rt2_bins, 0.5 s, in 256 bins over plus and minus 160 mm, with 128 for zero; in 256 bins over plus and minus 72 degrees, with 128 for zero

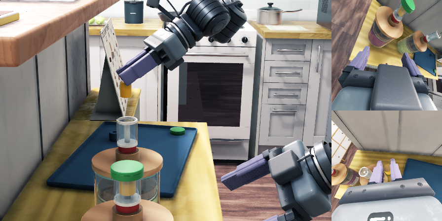R 427 -61 295, 78 26 -56, 31 -95 0, 23. L 234 280 183, 79 -22 -57, 5 -91 41, 94. Base. Camera 320 908 516, 3 -96 -29, -100 -3 1

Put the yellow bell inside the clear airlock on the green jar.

0 119 200 125 129 128 140 198 128 128 128 128 128 128 0 128 128 128
